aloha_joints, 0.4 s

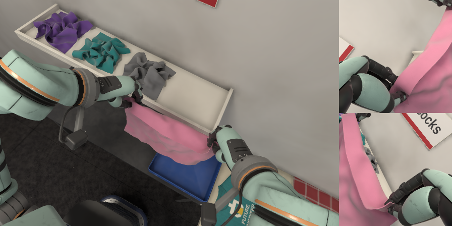R joints 131 72 -51 83 144 -118 62, 435 -186 1410, 18 10 -98, 84 51 21, 0, tips 10 41 101, 17 43 104, 2 48 105. L joints 146 53 -70 79 136 -104 74, 436 19 1410, 19 -10 -98, -88 43 -22, 0, tips 14 -37 102, 20 -48 105, 4 -46 103. Torso joints 215. Base. Camera 273 -115 1776, 45 11 -89, 45 -88 12
[2.555, 0.929, -1.222, 1.370, 2.371, -1.808, 1.285, 0.00, 0.014, -0.037, 0.102, 0.020, -0.048, 0.105, 0.004, -0.046, 0.103, 2.281, 1.259, -0.889, 1.449, 2.521, -2.060, 1.089, 0.00, 0.010, 0.041, 0.101, 0.017, 0.043, 0.104, 0.002, 0.048, 0.105, 0.215, 0.000, 0.000, 0.000]

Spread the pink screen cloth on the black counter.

[2.584, 1.031, -1.216, 1.468, 2.447, -1.853, 1.324, 0.00, 0.016, -0.059, 0.090, 0.016, -0.030, 0.096, 0.004, -0.040, 0.100, 2.348, 1.241, -0.915, 1.516, 2.553, -2.061, 1.200, 0.00, 0.016, 0.060, 0.090, 0.016, 0.026, 0.095, 0.003, 0.038, 0.100, 0.215, 0.000, 0.000, 0.000]
